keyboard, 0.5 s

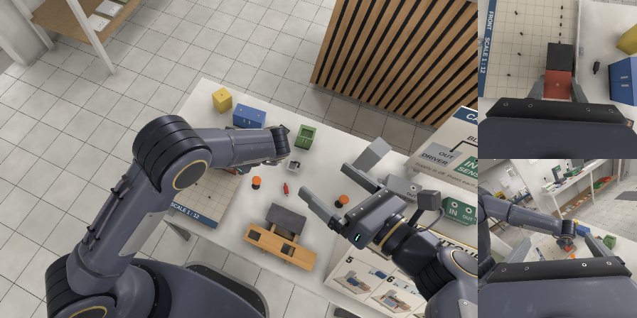R 164 505 190, -60 27 76, 80 31 52, 110. L -24 799 375, -48 85 23, 43 0 90, 46. Base. Camera 1687, 0 91 42, 100 0 0

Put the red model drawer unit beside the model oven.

L> r2 w1 z25
